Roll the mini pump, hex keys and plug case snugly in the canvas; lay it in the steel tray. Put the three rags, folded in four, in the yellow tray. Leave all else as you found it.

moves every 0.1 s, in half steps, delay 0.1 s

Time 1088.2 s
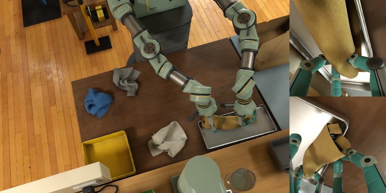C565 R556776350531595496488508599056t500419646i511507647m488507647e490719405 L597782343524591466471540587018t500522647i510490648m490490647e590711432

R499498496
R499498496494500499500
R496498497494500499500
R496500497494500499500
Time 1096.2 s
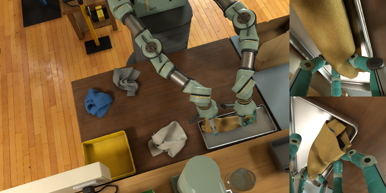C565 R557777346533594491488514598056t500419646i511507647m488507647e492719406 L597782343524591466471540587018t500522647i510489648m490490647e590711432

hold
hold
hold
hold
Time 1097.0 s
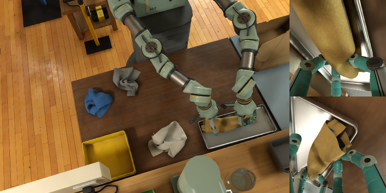C565 R557777346533594491488514598056t500419646i511507647m488507647e492719406 L597782343524591466471540587018t500522647i510489648m490490647e590711432

hold
hold
hold
hold
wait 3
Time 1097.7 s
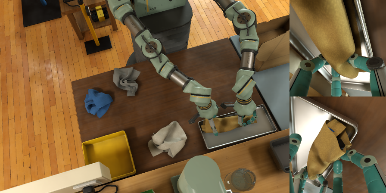C565 R557777346533594491488514598056t500419646i511507647m488507647e492719406 L597782343524591466471540587018t500522647i510489648m490490647e590711432

hold
hold
hold
hold
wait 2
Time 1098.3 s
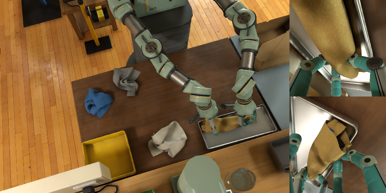C565 R557777346533594491488514598056t500419646i511507647m488507647e492719406 L597782343524591466471540587018t500522647i510489648m490490647e590711432

hold
hold
hold
hold
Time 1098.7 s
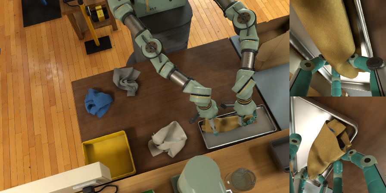C565 R557777346533594491488514598056t500419646i511507647m488507647e492719406 L597782343524591466471540587018t500522647i510489648m490490647e590711432

hold
hold
hold
hold
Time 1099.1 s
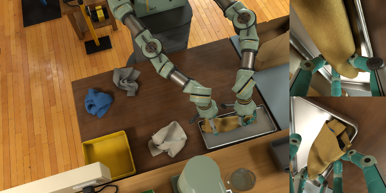C565 R557777346533594491488514598056t500419646i511507647m488507647e492719406 L597782343524591466471540587018t500522647i510489648m490490647e590711432

hold
hold
hold
hold
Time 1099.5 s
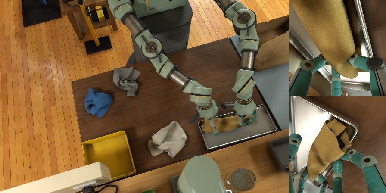C565 R557777346533594491488514598056t500419646i511507647m488507647e492719406 L597782343524591466471540587018t500522647i510489648m490490647e590711432

hold
hold
hold
hold
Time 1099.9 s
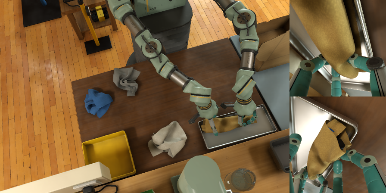C565 R557777346533594491488514598056t500419646i511507647m488507647e492719406 L597782343524591466471540587018t500522647i510489648m490490647e590711432

hold
hold
hold
hold
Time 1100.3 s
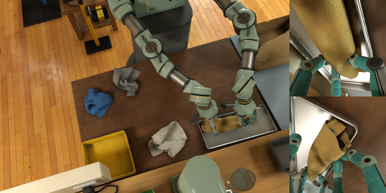C565 R557777346533594491488514598056t500419646i511507647m488507647e492719406 L597782343524591466471540587018t500522647i510489648m490490647e590711432

hold
hold
hold
hold
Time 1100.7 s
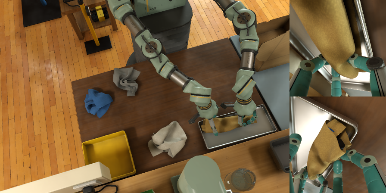C565 R557777346533594491488514598056t500419646i511507647m488507647e492719406 L597782343524591466471540587018t500522647i510489648m490490647e590711432

hold
hold
hold
hold
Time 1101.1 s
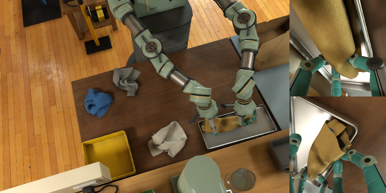C565 R557777346533594491488514598056t500419646i511507647m488507647e492719406 L597782343524591466471540587018t500522647i510489648m490490647e590711432

hold
hold
hold
hold
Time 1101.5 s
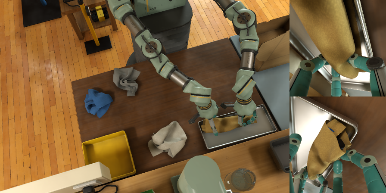C565 R557777346533594491488514598056t500419646i511507647m488507647e492719406 L597782343524591466471540587018t500522647i510489648m490490647e590711432

hold
hold
hold
hold
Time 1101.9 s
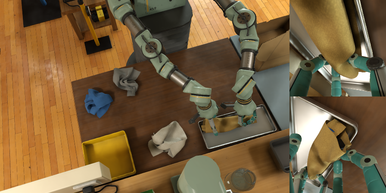C565 R557777346533594491488514598056t500419646i511507647m488507647e492719406 L597782343524591466471540587018t500522647i510489648m490490647e590711432

hold
hold
hold
hold
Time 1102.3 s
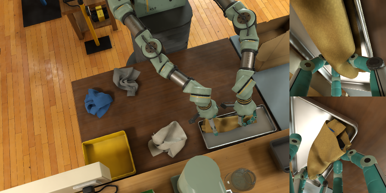C565 R557777346533594491488514598056t500419646i511507647m488507647e492719406 L597782343524591466471540587018t500522647i510489648m490490647e590711432

hold
hold
hold
hold
